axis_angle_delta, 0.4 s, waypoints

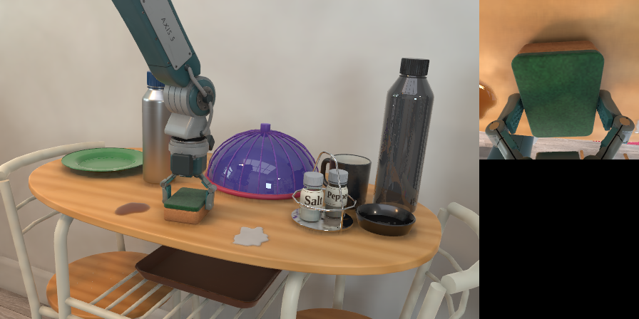R 522 -20 16, 0 0 -100, 41 -91 0, 69. Base. Camera -49 -567 330, 77 58 -27, 61 -79 5

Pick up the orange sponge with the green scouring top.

position: 0.0 0.0 0.1; rotation: -0.56 0.83 0.00 0.1; gripper: 4.3
base: 0.0 0.0 0.0
